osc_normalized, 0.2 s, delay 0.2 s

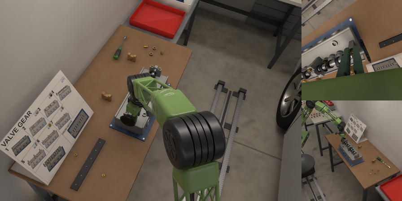R 828 -195 143, 0 0 -100, -40 92 0, 9. Base. Camera 287 197 1205, 45 -38 -81, -53 -84 11

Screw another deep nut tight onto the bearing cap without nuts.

[0.000, 0.006, 0.001, 0.001, 0.002, -0.228, 1.00, 0.000, 0.000, 0.000]
